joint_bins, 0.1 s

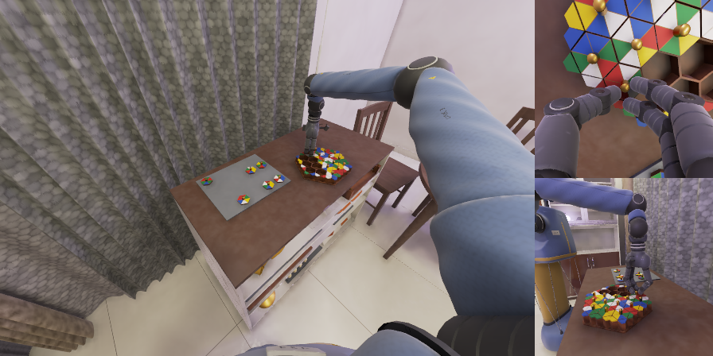R joints 101 30 -122 58 -74 22 -43, 976 -405 60, -2 0 -100, -95 32 2, 6, tips 0 -15 176, 15 17 179, -15 10 176. Torso joints 659. Base. Head -10 42. Camera 140 -21 661, 73 -13 -67, -17 -98 0

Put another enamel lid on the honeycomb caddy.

128 128 128 128 128 128 128 28 128 126 129 128 127 128 128 129 129 128 128 128 128 128 128
